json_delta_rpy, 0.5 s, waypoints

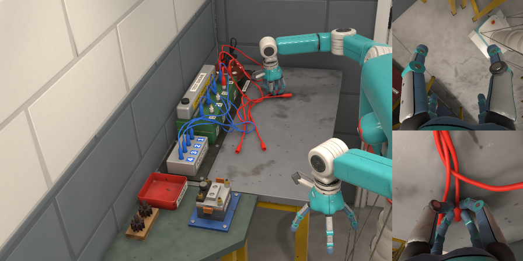R 359 -623 819, -13 -5 -99, -33 -94 9, 13, tips 0 -11 122, 11 0 122, 0 16 122, -15 0 122. L 328 346 984, -1 -1 -100, -1 -100 1, 126, tips 0 73 123, 73 0 123, 0 -73 123, -73 0 123. Base. Camera 528 1243 1881, 8 -83 -55, -100 -4 -9

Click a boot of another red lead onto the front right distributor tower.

{"right": {"position": {"x": 25.8, "y": -20.5, "z": 67.5}, "rotation": {"roll": -2.1, "pitch": -17.0, "yaw": -6.3}, "grip": 0.00, "thumb": {"thumb_x": 0.0, "thumb_y": 19.6, "thumb_z": -13.0}, "index": {"index_x": -27.6, "index_y": 0.0, "index_z": -20.9}, "middle": {"middle_x": 0.0, "middle_y": -29.6, "middle_z": -20.3}, "ring": {"ring_x": 29.5, "ring_y": 0.0, "ring_z": -20.3}}, "left": {"position": {"x": -0.3, "y": 0.3, "z": 0.0}}}
